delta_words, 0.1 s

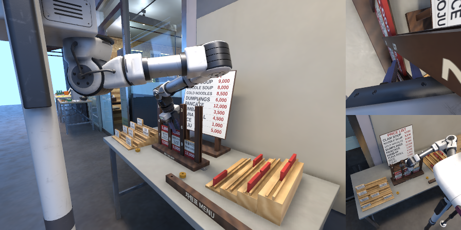R 19 236 858, 34 90 26, 72 -43 55, 31. Base. Camera 391, 0 18 98, 100 1 0

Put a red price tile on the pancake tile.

R up 54 tipaway 0 B500500500
